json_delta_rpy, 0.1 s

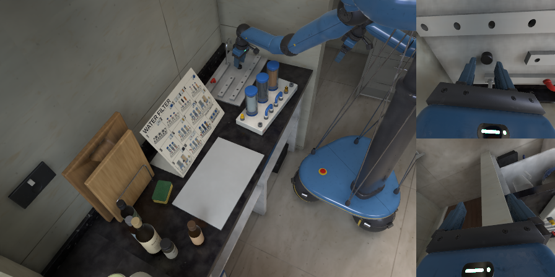R 355 -82 868, 27 13 -95, -43 90 0, 94. L 667 358 814, 19 7 -98, -40 92 0, 43. Base. Camera -616 1003 1988, 59 -17 -79, -43 -89 -13

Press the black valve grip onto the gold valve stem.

{"left": {"position": {"x": 0.0, "y": -0.2, "z": -5.1}}}
